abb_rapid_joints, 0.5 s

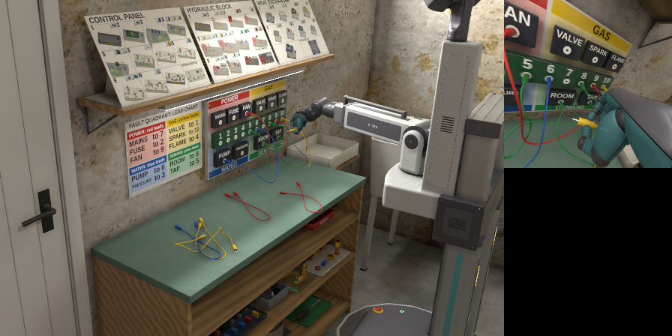R joints 16 91 31 -13 -41 38, 698 -185 235, 35 8 -93, 71 -68 20, 0, tips 17 36 105, 19 58 104, 7 32 70, -8 29 65, -17 31 57. Torso joints 688. Base. Camera -425 2015 1027, 48 -79 -37, -85 -53 2
MoveAbsJ [15.6,90.8,30.9,-12.5,-40.5,38.3], vmax, fine, tool0;
g_MoveTo 0.0;
Set_thumb [17.5,35.5,105.0];
Set_index [19.0,57.6,103.6];
Set_middle [6.7,32.3,70.4];
Set_ring [-7.7,28.8,64.7];
Set_little [-16.8,30.7,57.3];
Set_torso [687.7];
Set_base [0.0,0.0,0.0];

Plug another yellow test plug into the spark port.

MoveAbsJ [11.3,92.3,70.5,-45.2,-47.3,74.1], vmax, fine, tool0;
g_MoveTo 0.5;
Set_thumb [17.8,42.1,101.0];
Set_index [20.1,50.9,99.7];
Set_middle [6.6,32.3,71.1];
Set_ring [-8.6,29.2,63.5];
Set_little [-15.9,30.8,57.9];
